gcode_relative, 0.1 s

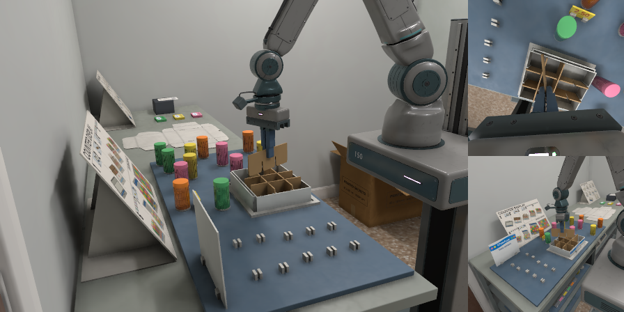R 435 -94 149, 0 1 -100, 37 -93 -1, 2. Camera 827 777 467, -30 -90 -32, -94 34 -5

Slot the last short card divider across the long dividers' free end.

G91 G1 X-3.8 Y-20.5 Z0.1 A0.0 B0.1 C-5.5 S0.0
